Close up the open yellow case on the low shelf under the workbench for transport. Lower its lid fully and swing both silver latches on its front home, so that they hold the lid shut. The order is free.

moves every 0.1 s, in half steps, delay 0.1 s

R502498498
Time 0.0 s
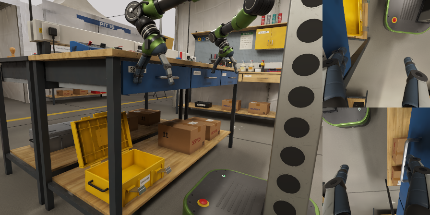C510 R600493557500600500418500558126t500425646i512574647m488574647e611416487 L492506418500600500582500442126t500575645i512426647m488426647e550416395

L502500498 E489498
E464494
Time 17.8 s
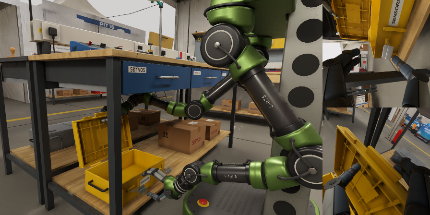C510 R420560514407536496480457588074t500455646i512544647m488548646e549549506 L488616435416519551517598490073t500546646i512456647m488456647e595553360

R595496423506500518500m500493501 L498504501
R599508422508498519500m500490501 L497504500500502500500
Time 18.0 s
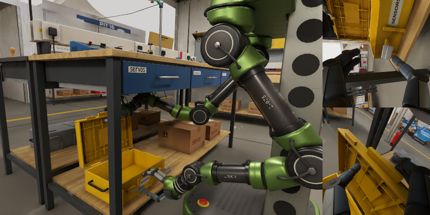C510 R426558509405531497483456588076t500455646i512544647m488551646e556555503 L488616435416519551517598490073t500546646i512456647m488456647e594553360

R601520421511498519500m500488501 L497504500
R601532424513500518500m500486501 L497504500
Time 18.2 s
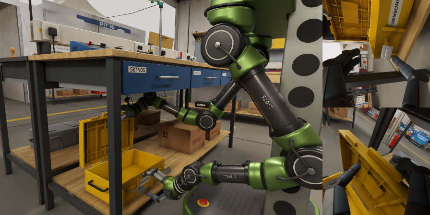C510 R434558503404526498485453587076t500455646i512544647m488552646e565561499 L488616435416519551517598490073t500546646i512456647m488456647e594553360

R600544430515502514500m500484501 L498504501
R600554441520504508500m500483501 L498504501
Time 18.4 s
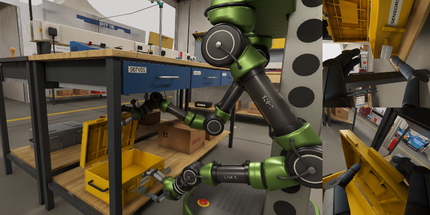C510 R442559498402521499488449585076t500455646i512544647m488552646e574566495 L488617435416519551517598490073t500546646i512456647m488456647e595554362

R605552458525504504500m500489500 L498504501
R605558472530502498500m500501500 L498504501
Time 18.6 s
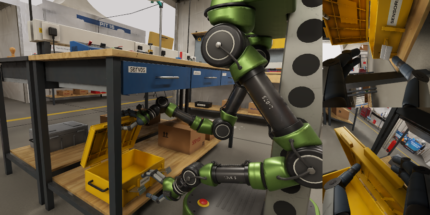C510 R450564492402519500490445583070t500455646i512544647m488539647e583570492 L487617435416519551517598490073t500546646i512456647m488456647e595554362

R602566482534502496500m500507500 L498504501
R593574483536500492500 L497504502
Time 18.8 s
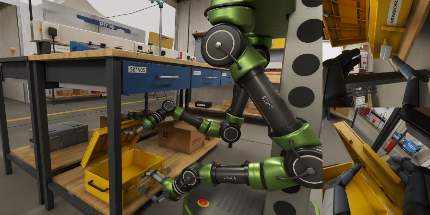C510 R458568489402519503491438578068t500455646i512544647m488536647e592573489 L487618435416519551517598490073t500546646i512456647m488456647e595554362

R584578480537500491500m500505500 L497504502
R572574474536498489500
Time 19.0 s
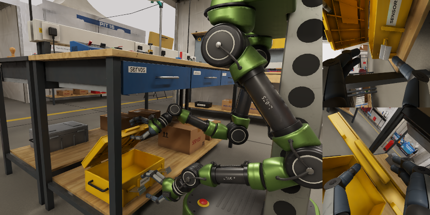C510 R466574488402520505490431572071t500455646i512544647m488542647e601574488 L487618435416520551517598490073t500546646i512456647m488456647e595554363

R560570467534496489500 L497504500
R549560458531496488500 L497504500
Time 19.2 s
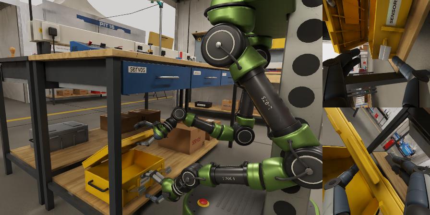C510 R472580486403522507487425564072t500454646i512544647m488543647e607574487 L487618435416519551517598490073t500546646i512456647m488456647e594555363

R540554450530498486500 L497504500
R532552445532498487500 L498504501
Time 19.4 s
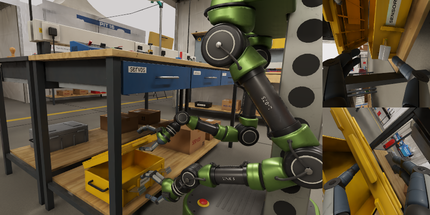C510 R476585484403525508484420557073t500454646i512544647m488544647e612575486 L486619435416519551517598490073t500546646i512456647m488456647e595555363

R525554448536498485500t500501499 L498504501
R518556460534498486500 L498504501
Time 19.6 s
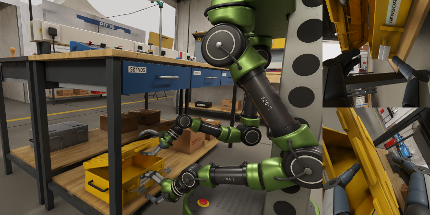C510 R479590479404527510481416550073t500454646i512544647m488544647e614574487 L486619435416519551517598490073t500546646i512456647m488456647e594555364

R512556472530498486500 L498504501
R506554481525498490500 L498504501
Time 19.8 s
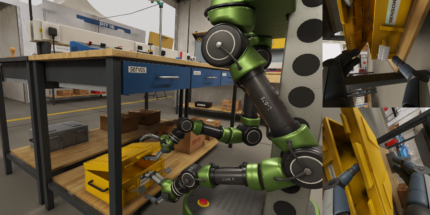C510 R481594476406530512477412541073t500454645i512544647m488544647e614574487 L486619435416519551517598490073t500546646i512456647m488456647e594555364

R504550485522498489500t500502500 L497504502
R504548488519498492500 L497504502
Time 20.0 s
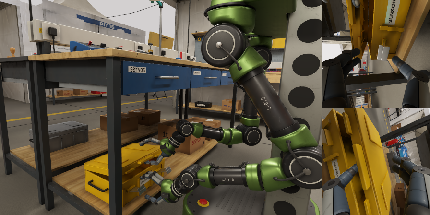C510 R481599474406532514474410535073t500454645i512544647m488544647e613574487 L486620435416520551517598490073t500546646i512456647m488456647e594555364

R501544492517498493500t500502501 L497504502
R501530494511498495500
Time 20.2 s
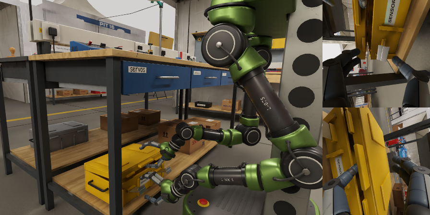C510 R482603473407534516472409529072t500454645i512544647m488544647e613574487 L486620436416520551517598490073t500546646i512456647m488456647e594556364

R500516497
L500500500
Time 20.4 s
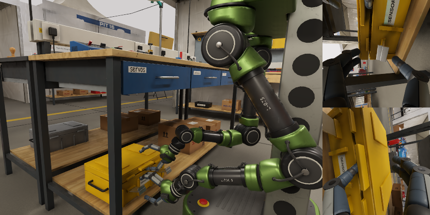C510 R482606472408535516470408525072t500454646i512544647m488544647e612574487 L485621436416520551517598490073t500546646i512456647m488456647e593556365

hold
hold
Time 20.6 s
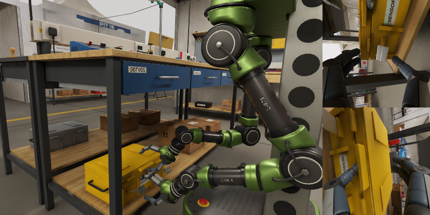C510 R482607472408535517469408524072t500455646i512544647m488544647e612574487 L485621436416520551517598490073t500546646i512456647m488456647e593556365

R516500488t500501500i500496500m500496500 L495498503
R531500478t500499500i500495500m500495500 L489498508
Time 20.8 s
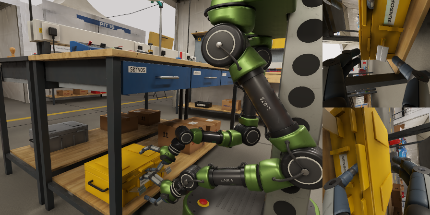C510 R482607472408535517469408524072t500455646i512544647m488544647e612574487 L485621436416520551517598490073t500546646i512456647m488456647e593556365

R542490470i500495500m500495500 L484498512
R541474471502500499500i500495500m500495500 L482500513500502500500
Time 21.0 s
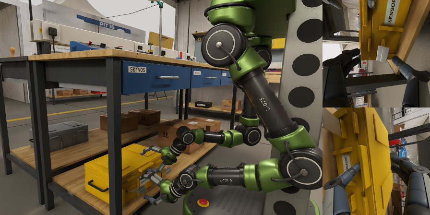C510 R484607470408535516469408524069t500454646i512541647m488540647e613574487 L484621436416519551517598490073t500546646i512456647m488456647e593556365

R526450482502498496500i500495500m500495500 L482500513
R505432494501498494500i500495500m500495500 L482500513
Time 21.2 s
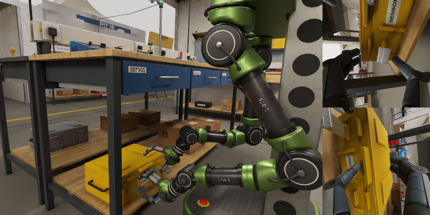C510 R488605468408535517469408524067t500454646i512538647m488538647e616574488 L483621437417519552517598490073t500546646i512456647m488456647e592557366

R483424504503496493500i500495500m500495500 L482498513500502500500
R465426510503496493500i500495500m500495500 L482496513
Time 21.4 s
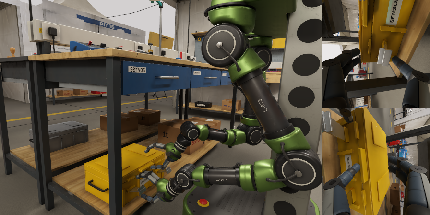C510 R488600467408537516467408524064t500454646i512535647m488535647e616574488 L481621438417519552517598490073t500546646i512456647m488456647e591558367

R442446514503494490500i500495500m500495500 L484492512
R421468519502494489500i500495500m500495500 L485490510
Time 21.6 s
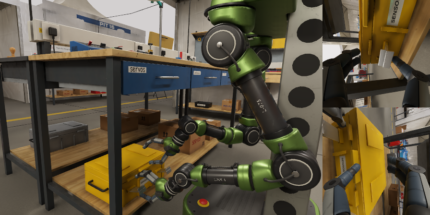C510 R485594468409538515465409522061t500454646i512533647m488532647e612574487 L480620439417519552517598490073t500546646i512456647m488456647e590559368

R406488523504494488500i500495500m500495500 L487488509
R399496523504494488500i500494500m500495500 L490488507
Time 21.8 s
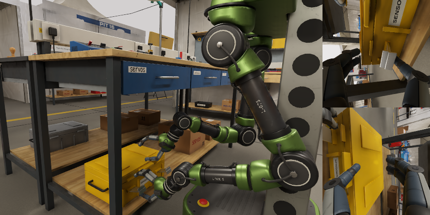C510 R479592470410541514462410521058t500454646i512530647m488529647e606574485 L479620440417520553517598490073t500546646i512456647m488456647e590560369

R399500523504494488500i500495500m500495500 L493486505
R399502523504494488500i500495500m500495500 L495484503
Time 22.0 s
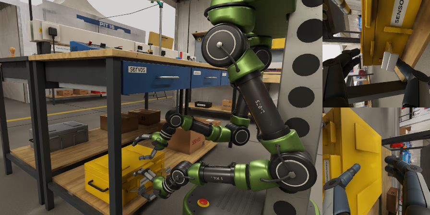C510 R471592471411544513459411519055t500454646i512526647m488526647e597573484 L478619441417520553517598490073t500546645i512456647m488456647e589560369

R399502523504494488500i500494500m500495500 L497482502
R400504522504492488500i500494500m500495500 L497482502
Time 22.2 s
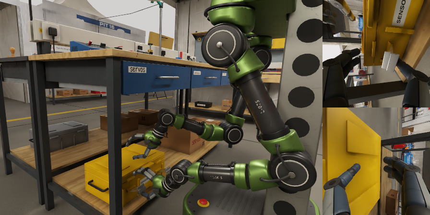C510 R463592473413547512455412518052t500454646i512524647m488523647e588572483 L478618441417520553517598490073t500546645i512456647m488456647e589560369

R403504519504492488500i500494500m500495500 L498482501t500499500
R409506517505492487500i500494500m500495500 L498484501
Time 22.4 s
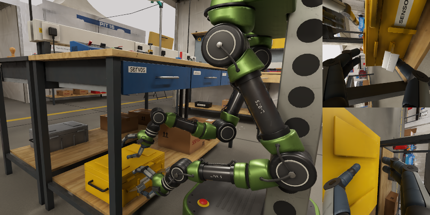C510 R454593475414550510452414516049t500454646i512520647m488521647e580569482 L477616441417520553517598490073t500546645i512456647m488456647e589560369

R419508513506492484500i500494500m500495500 L497482502
R428510512506490484500i500494500m500495500 L497482502
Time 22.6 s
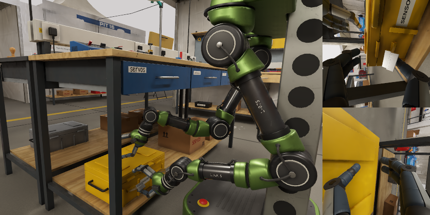C510 R447593476416553509448415514046t500454646i512517647m488518647e571566482 L477615441417520553517598490073t500546645i512456647m488456647e589560369

R434512507505490482500i500494500m500495500 L498482504
R437514508505490482500i500494500m500495500 L496484505
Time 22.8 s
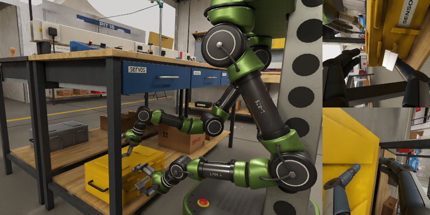C510 R441594477418557508444418511043t500454646i512513647m488515647e564562482 L477614441417520553517598490073t500546645i512456647m488456647e589560369

R437514508505490482500i500494500m500495500 L496484505
R441516507506490484500i500494500m500494500 L493484505
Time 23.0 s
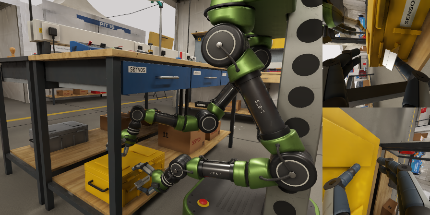C510 R436596477421561506440421508040t500454646i512510647m488512647e557557482 L476613442417520553517598490073t500546645i512456647m488456647e589560369

R459522504m500494500 L493484505
R478530503503496493500m500494500 L492486506
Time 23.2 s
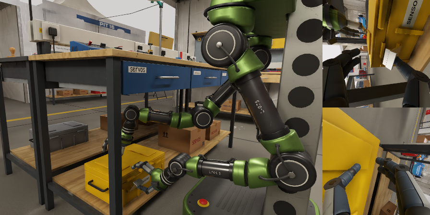C510 R431597478423564505436423505035t500455646i512506647m488509647e550552482 L476611442417520553517598490073t500546645i512456647m488456647e589560369

R494538502t500507499i500493497m500494497 L492488506t500498500
R500546500t500517497i500487493m500486493 L490488507
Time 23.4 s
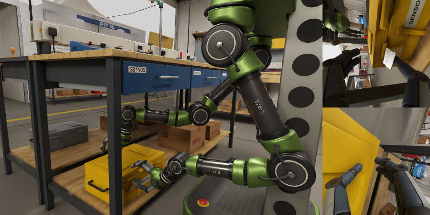C510 R430598478424565505435424504027t500461645i512505647m488505647e547549482 L475610442417520553517598490073t500546645i512456647m488456647e589560369

R504550499t500526493i500481489m500480489 L489488508
R505550497t500522493i500483490m500482490 L489488508
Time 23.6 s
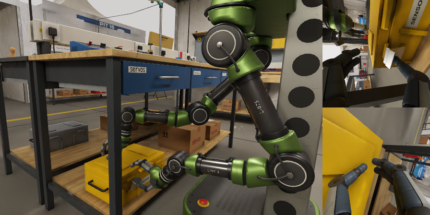C510 R430602478425566505434425504004t500475642i512496643m488498643e546548482 L475610443417520553517598490072t500545645i512456647m488456647e588561370

R507546495t500514495i500490494m500489494 L490488510
R509548496t500507498i500494497m500494497 L490490510
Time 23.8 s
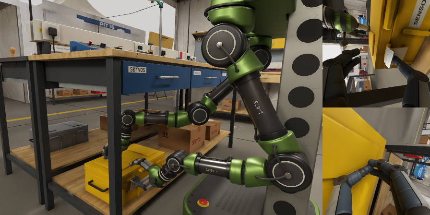C510 R430604478425566505434425504000t500486639i512491640m488491639e546548482 L474609444417519553517598490072t500545645i512456647m488456647e587561370

R510548493t500500502i500499500m500499500 L482490513
R511548492t500493504i500503502m500503502 L474492518
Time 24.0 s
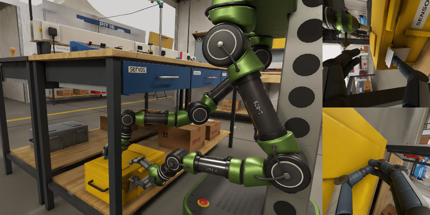C510 R430604478426567505433426504000t500488639i512492641m488492640e545547482 L473608445417519553516598490072t500544645i512456647m488456647e586562371

R513546491t500486505i500506503m500506503 L469496519t500501500
R513544491t500480506i500508504m500508504 L469496522
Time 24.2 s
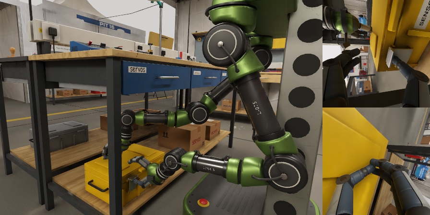C510 R430605478426567505433426504000t500490639i512496642m488496642e545547482 L471607445417520553517598489072t500544645i512456647m488456647e585563371

R513544491t500480505 L472498520
hold
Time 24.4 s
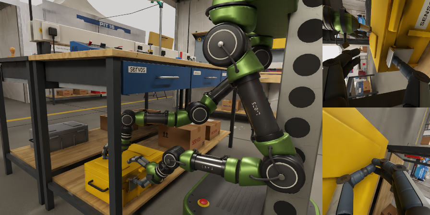C510 R430605478426567504433426503000t500490639i512500645m488500644e545547482 L471607446418522552519598488073t500545644i512456647m488456647e584563372

R513544491t500484504i500498499m500498499 L476498515
Rt500495501i500489494m500489494 L476498515506500508500t500500502
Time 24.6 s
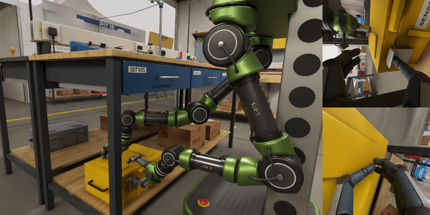C510 R430605478426567504433426503000t500490639i512502646m488502646e545547482 L470607446418524552520597487073t500546644i512456647m488456647e583564372

R513544491t500505497i500482489m500482489
Rt500505497i500483490m500483490
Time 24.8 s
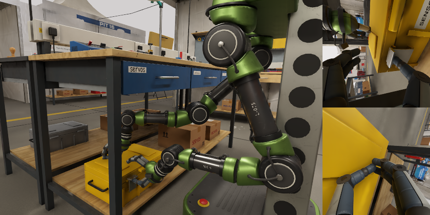C510 R431605478426568504432426503000t500492638i512498643m488498643e545547482 L470607446418524552520597487073t500546644i512456647m488456647e583564373

Rt500497501i500490495m500490495 Lt500500503
Rt500490504i500496498m500496498
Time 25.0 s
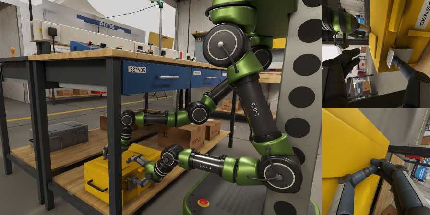C510 R431605478427568504432427503000t500495637i512496643m488496642e545547482 L470607446418524552520597487073t500546645i512456647m488456647e583564373

Rt500484506i500501501m500501501
Rt500478506i500505502m500505502 L484500512t500499502
R510530493t500477506i500506502m500505502 L508506494
